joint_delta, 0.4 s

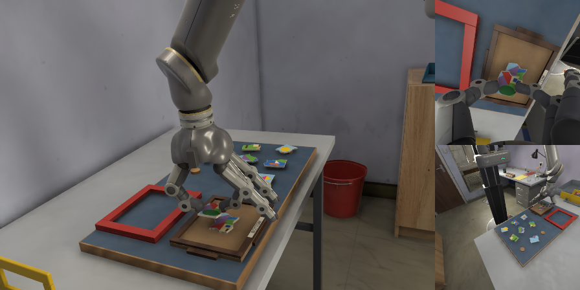R joints -75 78 -45 97 62 53 128, 457 325 825, -3 -5 -100, -89 -46 5, 28, tips 0 -28 158, 30 116 164, 0 24 160, -30 115 165. Torso joints 941. Base. Camera 37 768 1182, 62 -70 -35, -77 -63 -9

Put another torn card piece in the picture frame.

R472508520488525485525497t500501500i500500500m500499500r500500499 B500500500
